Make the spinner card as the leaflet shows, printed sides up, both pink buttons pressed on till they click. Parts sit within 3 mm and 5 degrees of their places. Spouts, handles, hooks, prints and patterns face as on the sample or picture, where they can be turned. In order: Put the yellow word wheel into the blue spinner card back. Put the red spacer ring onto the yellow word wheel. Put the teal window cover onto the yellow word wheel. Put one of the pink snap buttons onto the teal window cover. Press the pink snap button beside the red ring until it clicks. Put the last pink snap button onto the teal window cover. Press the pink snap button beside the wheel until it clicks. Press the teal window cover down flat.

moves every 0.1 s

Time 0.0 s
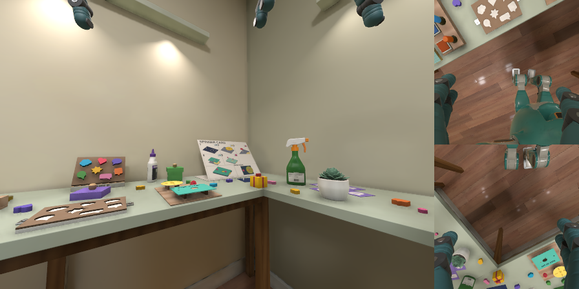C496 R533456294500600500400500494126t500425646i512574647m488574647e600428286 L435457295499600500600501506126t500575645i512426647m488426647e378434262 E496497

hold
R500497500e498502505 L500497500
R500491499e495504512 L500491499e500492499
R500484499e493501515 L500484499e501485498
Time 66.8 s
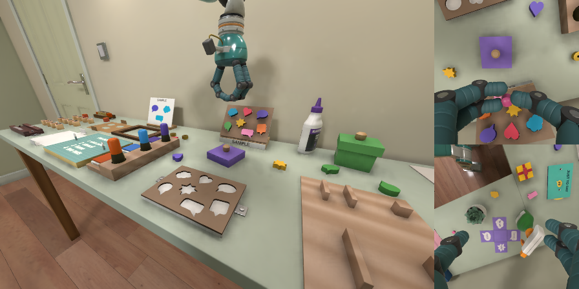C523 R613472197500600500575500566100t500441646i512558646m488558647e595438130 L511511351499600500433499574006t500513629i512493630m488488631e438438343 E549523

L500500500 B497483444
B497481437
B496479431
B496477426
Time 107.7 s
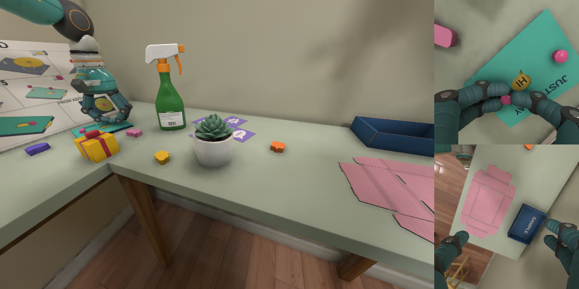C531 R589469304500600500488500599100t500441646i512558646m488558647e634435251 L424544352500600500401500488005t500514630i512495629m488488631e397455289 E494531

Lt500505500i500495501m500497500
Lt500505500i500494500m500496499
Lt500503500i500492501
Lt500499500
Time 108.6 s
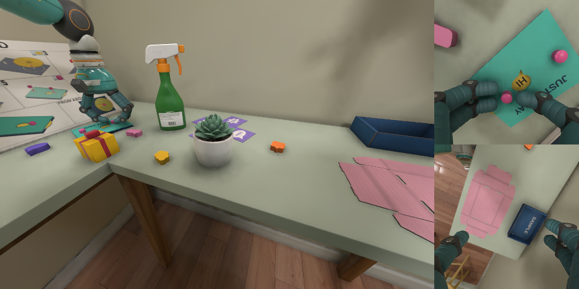C531 R589469304500600500488500599100t500441646i512558646m488558647e634435251 L424543352500600500401500488024t500521630i512481631m488480631e397454289 E494531

L501491501t500518510i500479514m500479514
L502489500t500518515i500486513m500486513
L504490500500500499500
L506491501i500495504m500495504
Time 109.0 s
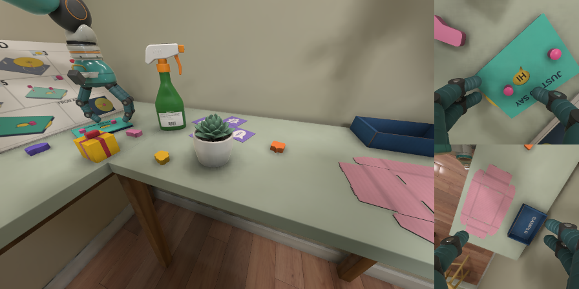C531 R589469304500600500488500599100t500441646i512558646m488558647e634435251 L425539352501600500401501488067t500544644i512460645m488460644e396452288 E494531

L508491502500500498500
L510492503500500497500
L510494503500500496500
L511495503500500496500
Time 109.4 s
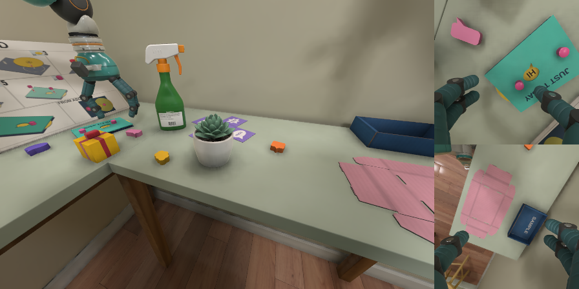C531 R589469304500600500488500599100t500441646i512558646m488558647e634435251 L429535353505600500401505488072t500545646i512456647m488456647e397451289 E494531

L511498502500500497500
L511500502501500497500
L510501502501500497500
L508500502500500497500
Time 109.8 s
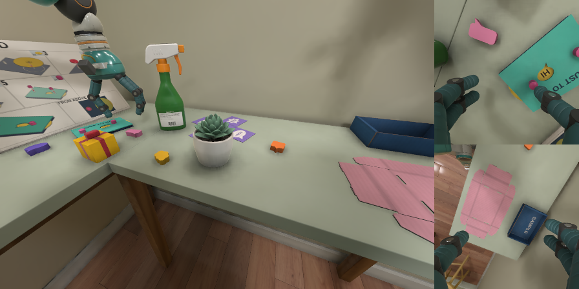C531 R589469304500600500488500599100t500441646i512558646m488558647e634435251 L434535354510600501401510488072t500545645i512456647m488456647e398452289 E494531

L506500502500500498500
L503501501
hold
hold
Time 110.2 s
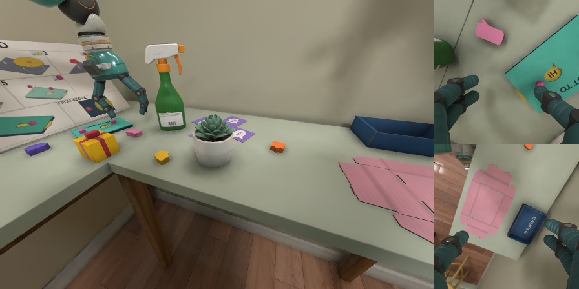C531 R589469304500600500488500599100t500441646i512558646m488558647e634435251 L436535355512599501401511488072t500545645i512456647m488456647e399453290 E494531

L500500500
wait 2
L500502501
L500504501
L501505500500500499500
L501506499
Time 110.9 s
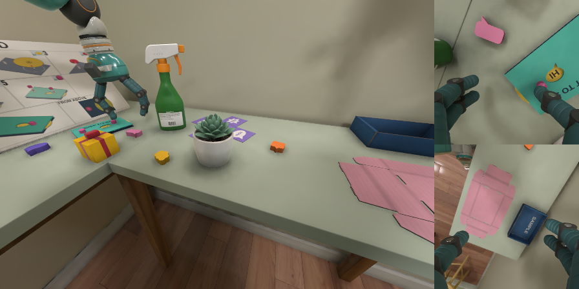C531 R589469304500600500488500599100t500441646i512558646m488558647e634435251 L436537355512599501401512488072t500545645i512456647m488456647e399454290 E494531

L500506499501500498500
L500509499500500497500
L501512499500500497500
L501515498500501497500
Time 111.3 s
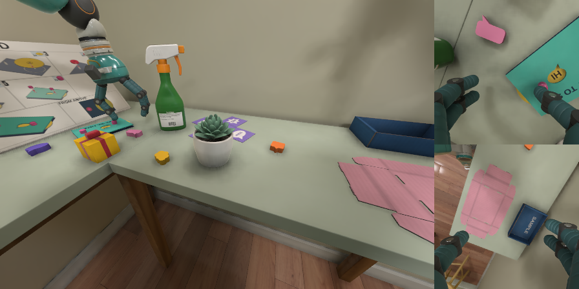C531 R589469304500600500488500599100t500441646i512558646m488558647e634435251 L437537355514599502402514488072t500545645i512456647m488456647e398454290 E494531

L501517498500501496500
L501518498
L501519498499500496500t500500502
L501519498
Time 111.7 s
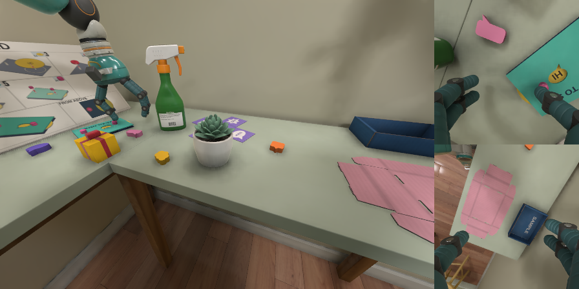C531 R587470304500600500488500599100t500441646i512558646m488558647e632436251 L435538355514599503402514488072t500545644i512456647m488456647e396455290 E494531

L501519498499501495500
Lt500500503
hold
hold
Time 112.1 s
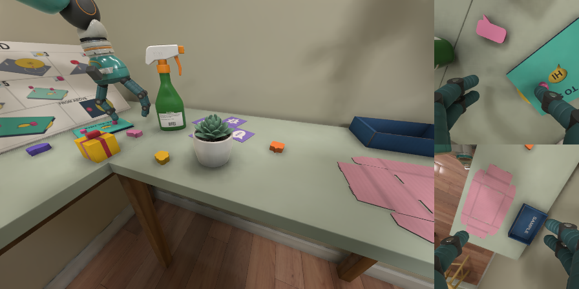C531 R589469304500600500488500599100t500441646i512558646m488558647e633435251 L437537356513599502402513488073t500545645i512456647m488456647e398454291 E494531

L502520498
Lt500499502
L500520497
L497521497
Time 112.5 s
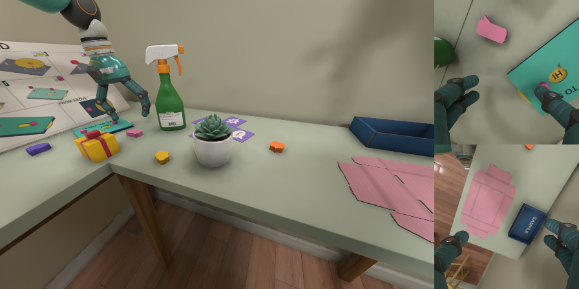C531 R589469304500600500488500599100t500441646i512558646m488558647e633435251 L437537356513599502402513488073t500545646i512456647m488456647e399454291 E494531

L498520499
L500520500
L502520497e496509498
L502520493e494507497
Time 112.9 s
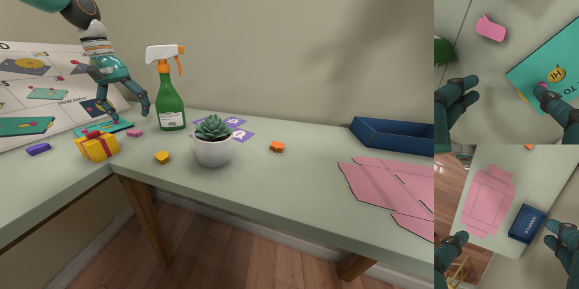C531 R589469304500600500488500599100t500441646i512558646m488558647e633435251 L436537356513599503402513488071t500544646i512456647m488456647e399454291 E494531

L501521494
L501521496
L500521497t500501501
hold
hold
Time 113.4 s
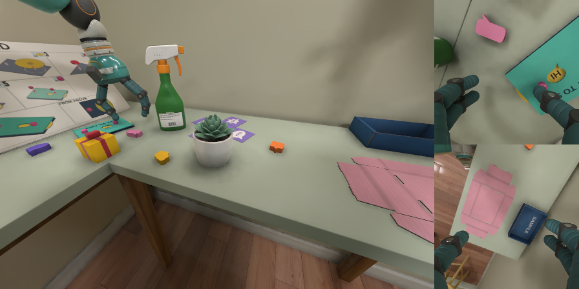C531 R587470304500600500488500599100t500441646i512558646m488558647e632436251 L435538356513599503402513488071t500544645i512456647m488456647e397454291 E494531

L501515497498500496500
L500509497498500498500t500502502
L500505498499501498500
L500501498499500499500t500502501
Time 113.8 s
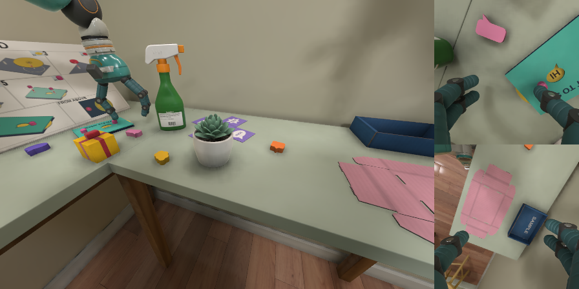C531 R589469304500600500488500599100t500441646i512558646m488558647e634435251 L437537355511599501401511489072t500545647i512456647m488456647e400453291 E494531

L500499498
L500497499500500499500
L499497500500500499500t500500499
hold
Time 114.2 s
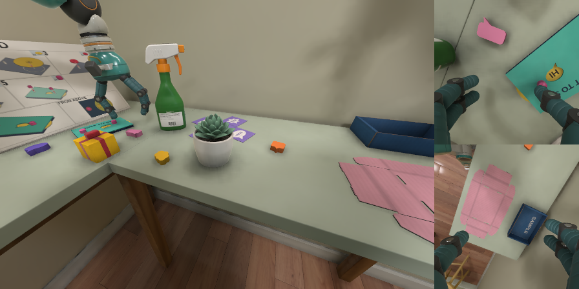C531 R589469304500600500488500599100t500441646i512558646m488558647e634435251 L437535355511599501401511488073t500546647i512456647m488456647e400452290 E494531

Lt500499499
hold
hold
hold
L499500499t500495493i500508489m500508489
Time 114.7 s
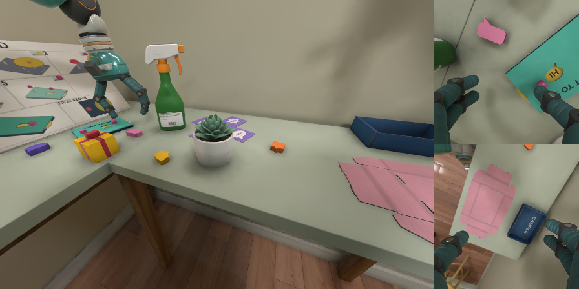C531 R589469304500600500488500599100t500441646i512558646m488558647e634435251 L437535355512599501401512488071t500545646i512457646m488456646e399452290 E494531

L498499499500500501500t500490488i500512484m500512484
L495499499500500502500t500489485i500511486m500511486
L492500498499500502500t500491490i500510493m500510493
L490502497499500503500t500494495i500510498m500511498
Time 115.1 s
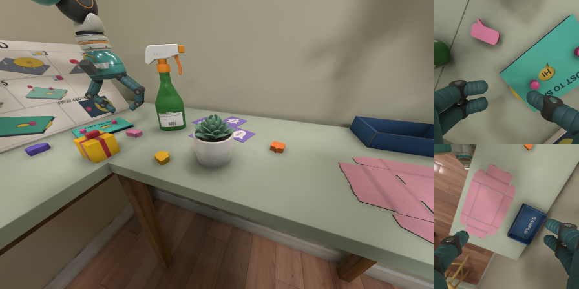C531 R589469304500600500488500599100t500441646i512558646m488558647e634435251 L434535354509600500401509488042t500531630i512472631m488472631e399452290 E494531

L489504497500500503500i500512499m500512499
L489504497500500503500t500497500i500505500m500505500
L488505496499500504500t500494500i500505500m500505500
L489506496499500504500t500493500i500503500
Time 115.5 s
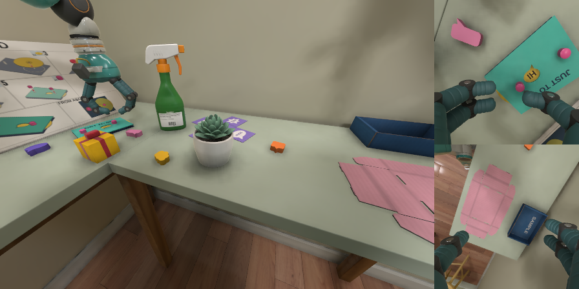C531 R589469304500600500488500599100t500441646i512558646m488558647e634435251 L429537353504600500401503488028t500525630i512481631m488481631e398451289 E494531

L490507497500500503500
L491508498500500502500t500496500
L492508498499500502500t500496500
L496510499t500500499i500501500m500501500
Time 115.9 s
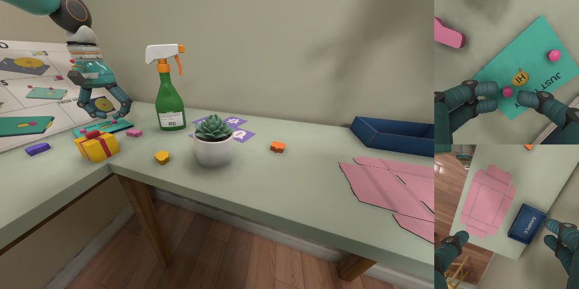C531 R589469304500600500488500599100t500441646i512558646m488558647e634435251 L425540352500600499401500488021t500520630i512482630m488482630e397452288 E494531

L499511500500500501500t500499498i500503499m500503499
L500510500t500499500i500501500m500501500
L500507500t500497499i500502499m500502499
L500505500t500495501i500504501m500504501
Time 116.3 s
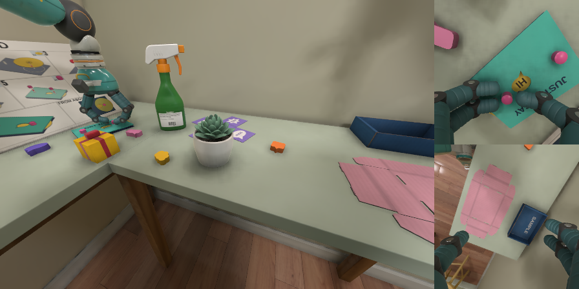C531 R589469304500600500488500599100t500441646i512558646m488558647e634435251 L425544352500600499401500488017t500518629i512484630m488484630e397455289 E494531

L500503500
Lt500496501i500504501m500504501
L500501500t500496500i500505500m500505500
Lt500496500i500506500m500506500
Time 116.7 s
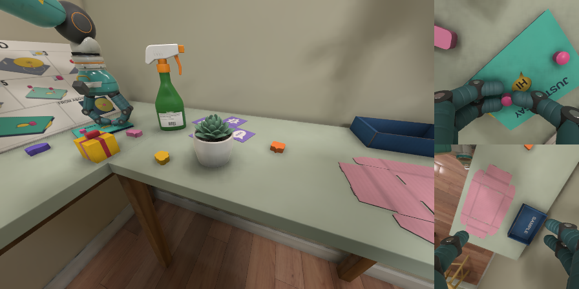C531 R589469304500600500488500599100t500441646i512558646m488558647e634435251 L425545352500600499401500488007t500514630i512490631m488489631e397455289 E494531

L500501500t500501500i500506500m500500499
Lt500500499i500503500m500502499
Lt500498498i500500499m500503498
L500501500t500495498i500501498m500505498
